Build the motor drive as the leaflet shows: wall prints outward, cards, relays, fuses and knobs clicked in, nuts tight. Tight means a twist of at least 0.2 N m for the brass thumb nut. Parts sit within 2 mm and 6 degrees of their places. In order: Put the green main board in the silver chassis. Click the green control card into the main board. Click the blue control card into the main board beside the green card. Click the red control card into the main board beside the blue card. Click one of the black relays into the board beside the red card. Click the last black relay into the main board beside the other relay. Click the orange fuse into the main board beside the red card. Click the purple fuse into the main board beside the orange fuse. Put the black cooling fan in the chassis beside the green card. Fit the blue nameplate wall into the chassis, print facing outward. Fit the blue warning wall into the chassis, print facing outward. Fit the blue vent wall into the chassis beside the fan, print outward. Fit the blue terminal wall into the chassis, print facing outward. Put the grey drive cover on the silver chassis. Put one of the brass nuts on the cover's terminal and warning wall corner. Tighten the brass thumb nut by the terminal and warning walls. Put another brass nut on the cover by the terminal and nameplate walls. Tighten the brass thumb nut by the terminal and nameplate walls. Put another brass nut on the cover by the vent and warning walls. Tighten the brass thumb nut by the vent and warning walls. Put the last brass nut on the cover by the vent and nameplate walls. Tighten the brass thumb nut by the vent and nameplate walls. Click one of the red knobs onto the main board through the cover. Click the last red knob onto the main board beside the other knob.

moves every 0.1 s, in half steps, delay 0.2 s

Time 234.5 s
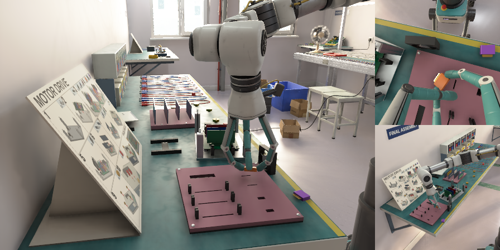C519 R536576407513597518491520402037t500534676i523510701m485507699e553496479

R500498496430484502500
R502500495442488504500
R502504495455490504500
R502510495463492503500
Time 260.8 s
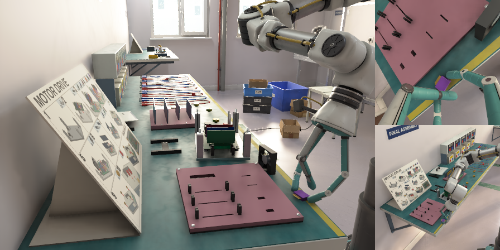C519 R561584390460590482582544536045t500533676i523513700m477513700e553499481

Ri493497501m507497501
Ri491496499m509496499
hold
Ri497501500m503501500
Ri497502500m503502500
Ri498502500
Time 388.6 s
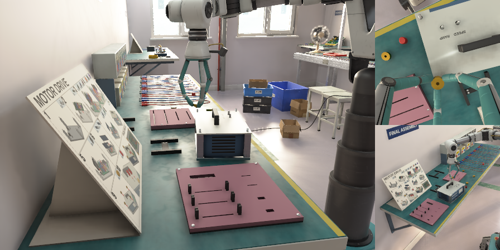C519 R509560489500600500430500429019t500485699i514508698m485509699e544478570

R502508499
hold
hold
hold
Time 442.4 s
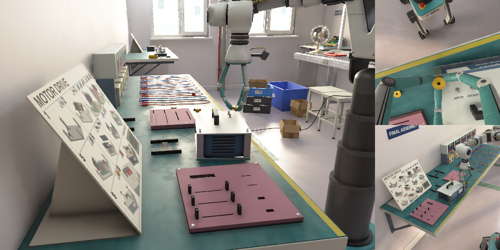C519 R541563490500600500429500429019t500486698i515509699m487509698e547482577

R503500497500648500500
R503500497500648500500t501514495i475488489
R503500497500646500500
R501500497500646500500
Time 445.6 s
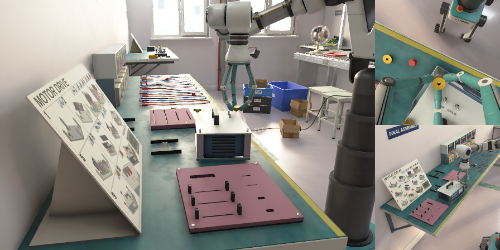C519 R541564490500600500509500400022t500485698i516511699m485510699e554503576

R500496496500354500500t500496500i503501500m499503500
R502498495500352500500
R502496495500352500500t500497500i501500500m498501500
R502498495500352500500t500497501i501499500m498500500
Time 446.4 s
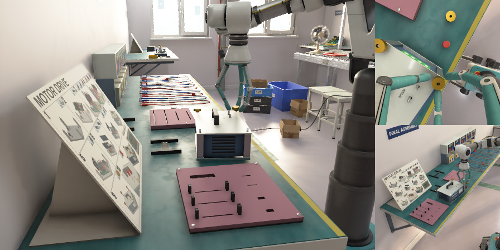C519 R541564489500600500598500518032t500478699i519511699m481512699e551496576

R505498496500352500500
R506498498500352500500t500499500
R506498498500350500500
R504498500500350500500
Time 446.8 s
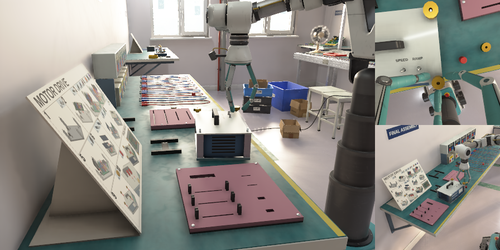C519 R541564489500600500548500587034t500477699i520512700m480512699e549491576

R504496500500352500500
R505498502500352500500
R505498502500352500500
R503498503502350499500
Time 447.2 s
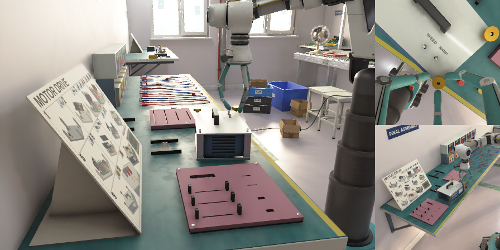C519 R542564489500600500462500593035t500476699i520512700m480512699e548488577

R503498501502350499500
R502496499500352500500
R503498501500352500500
R501498502500352500500
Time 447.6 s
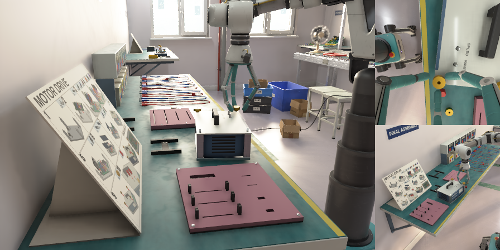C519 R542564489500600501404500529035t500476699i520512700m480512699e548486577

R501498502502350499500e498478505
R500498500502350499500
R499498498500358500500
R502498499500400500500
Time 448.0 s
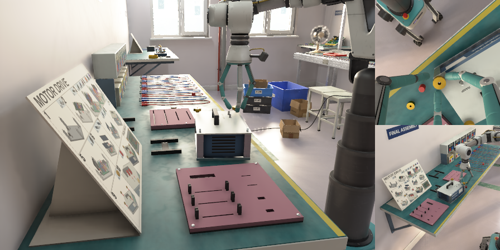C519 R542564490500600500417500444035t500476699i520512700m480512699e548483577

R502498499
hold
hold
hold
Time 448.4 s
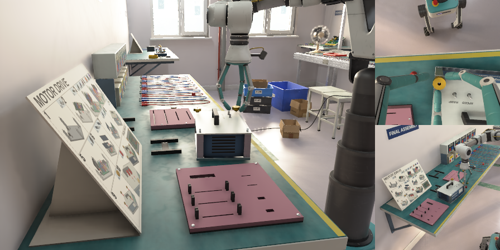C519 R541564490500600500459500409035t500476699i520512700m480512699e547480577

R501496497500502500500t500502500i497498500m501499500
R500496496500508500500t500504500i496497500m503497500
R502496495500518500500t500504500i496497500
R502496495500534500500t500504500i496497500m503498500
R503498497500570500500t500504500m504498500
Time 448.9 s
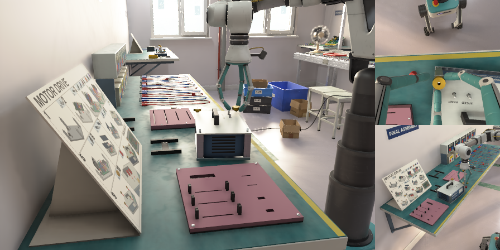C519 R541564490500600500458500409031t500478699i518511700m481511699e547480577

R504498499500606500500t500499500i499500499m500501500
R504498499500632500500t500503499i493497497m505497498
R504498499501642502500t500510497i484492494m514492495
R504498499501646502500t500518494i476487490m522487491
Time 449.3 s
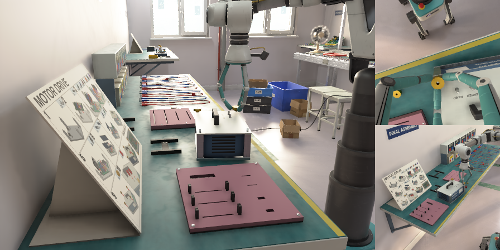C519 R541564489500600500428500430024t500482699i516508700m484509699e547482577

R504498499501646502500i475488490m522486491e504512505
R502498499498646501500
R502498499498646501500t500508497i482495494m513489495
R502498499500646500500t500510497i479494493m515488494
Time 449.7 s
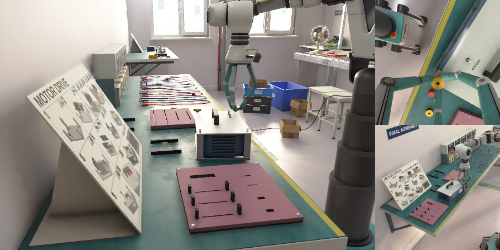C519 R542564489500600501400500508019t500486698i515505699m486510698e548485577

R504498499500646500500t500508497i482496494m513489495
R503498497500646500500t500511496i479494492m515489493
R504498499500646500500t500513495i477493491m518487492
R504496499500646500500t500514495i475491490m521486491e504514500
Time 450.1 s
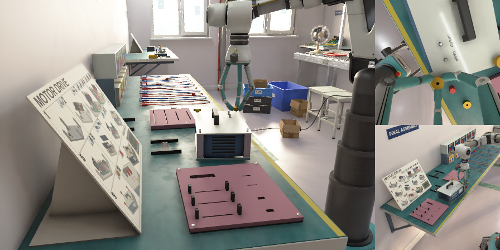C519 R541564489500600500442500582019t500485698i515505699m486509698e548487577

R504496499501646502500
R503496497501646502500i475492490
R503498497501646502500
R503498497498646501500
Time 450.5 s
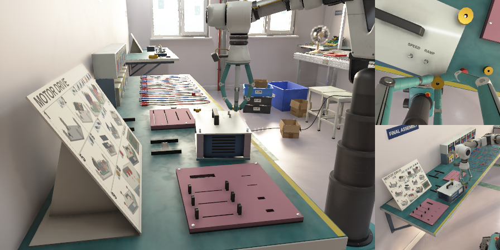C519 R541564489500600501525499597019t500485698i515505699m486509698e549490577

R504496499498646501500
R504496499498646501500
R501496497500646500500
R501498497500646500500t500511496i478495492m517488492e507516502
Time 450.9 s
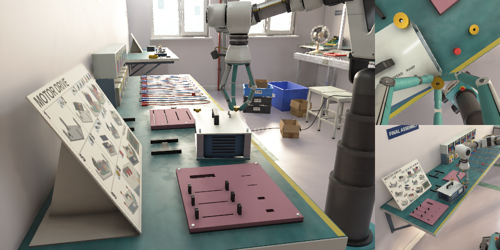C519 R541564489500600500590500543019t500485698i514505699m486509698e550494577

R501496497501646502500t500513496i476493491m520487491
R501496497501648502500i474492490m521486490
R501496497501648502500
R501498497498646501500
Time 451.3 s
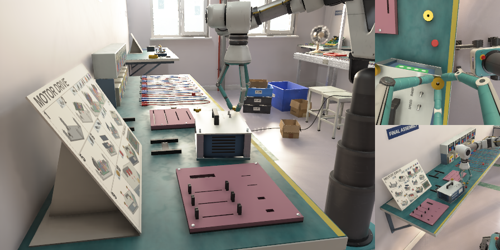C519 R541564489500600500591500458019t500485697i514506699m486509698e551497577

R501498497498638501500
R502496499500598500500
R499496498501552502500
hold
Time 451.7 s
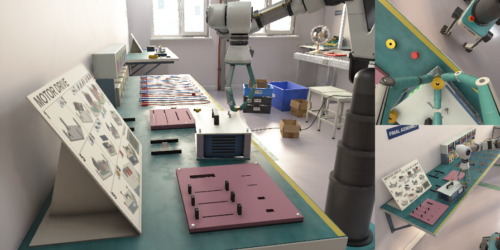C519 R541564489500600500527500404019t500485698i514506698m486509698e553502576

hold
R500496500500500500500
hold
hold
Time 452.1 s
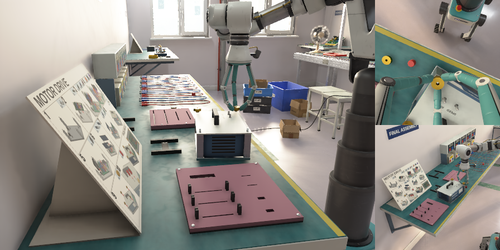C519 R541564489500600500504500400019t500485698i514506699m486509698e553503576

R499496498500496500500t500510496i480494493m517490493
R499498498500486500500t500503499i493498498m506496498
R499496498501444502500t500499500i501500500m499500500
R499496498501400502500t500499500i501501500m499501500
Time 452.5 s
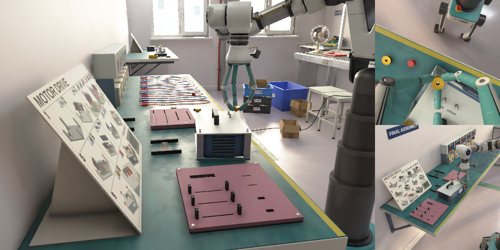C519 R541564489500600500505500400019t500485698i514506699m486509698e554503576

R499498498500366500500t500499500i501501500m499502500
R501498497500354500500t500498500i501501500m498502500
R501498497502352499500t500497500i502500500
R503498497500352500500t500498500i502500499
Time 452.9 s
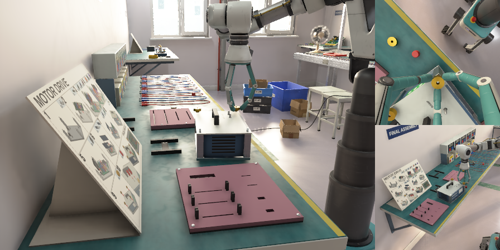C519 R541563489500600500550500413024t500482698i517508699m484509698e553501576

R503498497500350500500
R504498499500350500500t500498500i502502500m498501500e492470507
R504498499500350500500t500497501i502503501m498501501
R504496499501352502500t500497501m498501501
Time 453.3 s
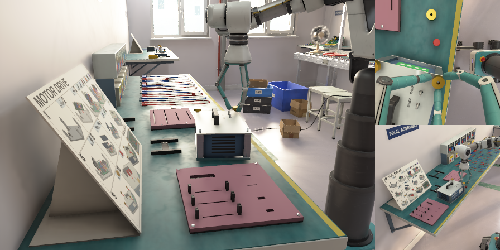C519 R541564489500600500599500484028t500480698i518509698m482511699e551497576

R503498497500352500500t500498501
R506498498500352500500m499500500
R504498499502350499500
R504498499500350500500t500499500
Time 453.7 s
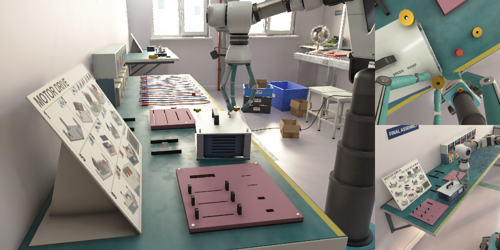C519 R541564489500600500574500567034t500477699i520511699m480512699e550492577

R504498499500350500500
R504498500500352500500
R504496500500352500500
R504498500500352500500
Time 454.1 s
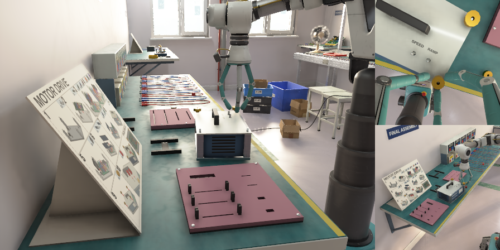C519 R541564489500600500494500600035t500476699i520511699m479512699e549489577

R502496499500350500500e497478503
R503498501502350499500
R500498500500352500500
R502498499500352500500
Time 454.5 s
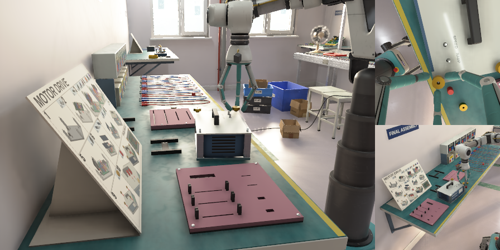C519 R542564489500600500419500559035t500476699i520511699m479512699e548486577

R502498499500352500500
R502498499500350500500
R502498499502350499500
R500498500502358499500
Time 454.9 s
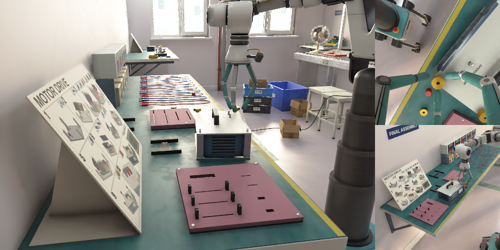C519 R541564489500600500403500474035t500476699i520511699m479512699e547483577

R502498499500400500500
R502496499500448500500
hold
hold
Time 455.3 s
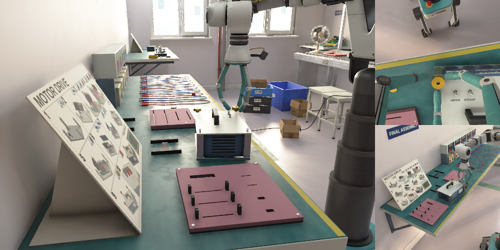C519 R541564489500600500453500412035t500476699i520511699m479512699e547481577

hold
R503498497501504502500t500502500i498499500m502499500
R502500495501508502500t500504500i496498500m504498500
R502500495500518500500e500498500
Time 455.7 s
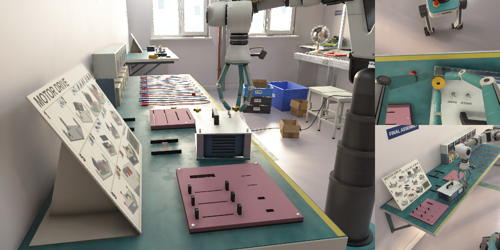C519 R541564489500600500460500409035t500476699i520511699m479512699e547481577

R503498497500534500500t500504500i496498500m504498500
R502498499498570501500t500504500i497498500m504498500
R504498499498606501500t500500501i499500500m500499500
R504498499500632500500t500504499i493496498m506496498
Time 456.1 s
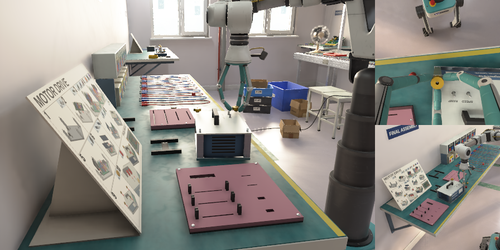C519 R541564489500600501451500413026t500480699i516509699m483510699e547481576

R502498499500642500500t500509497i487493495m512492495
R504498499500646500500t500515494i480489492m520488492
R504498499498646501500t500513495i483492493m517489493
R504498499498646501500t500510496i484493494m514489494e505510507
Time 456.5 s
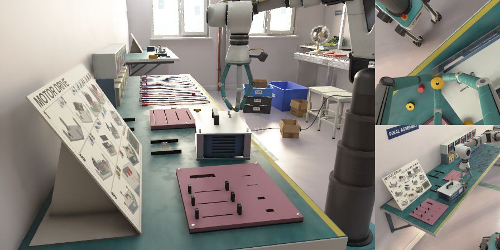C519 R541564489500600500406500465021t500482699i514507699m485509699e547483576

R504496499500646500500t500509497i483495494
R504496499500648500500
R504496499500648500500m513488494
R504496499500646500500t500511497i480494493m516486493
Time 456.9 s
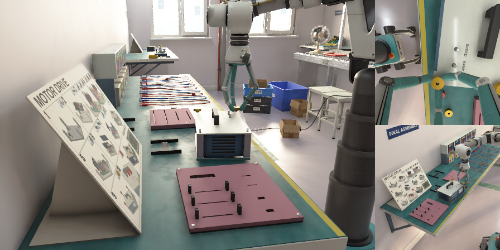C519 R541564489500600500413500549020t500484698i514506699m487510699e548485577

R504498499500646500500t500513496i477493492m518485492
R504498499500646500500t500515495i475492490m520483491
R503496497500646500500
R503496497500646500500
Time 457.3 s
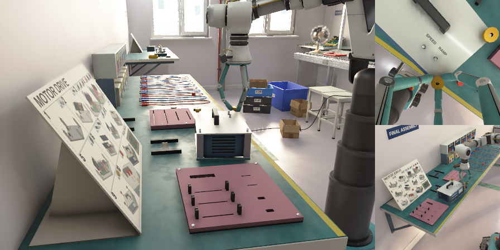C519 R541564489500600500482500598019t500484698i514506699m487510699e549489577

R503496497501646502500
R503496497501646502500
R503496497499646503500
R503496497498648501500e508516505
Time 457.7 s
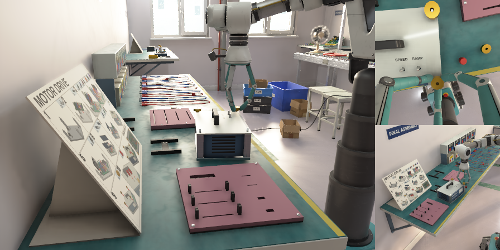C519 R541564489500600500564499577019t500484698i514506698m486509699e550492577

R503496497498648501500i475493490m521484490
R503496497500646500500
R502496495500646500500
R500496496500646500500
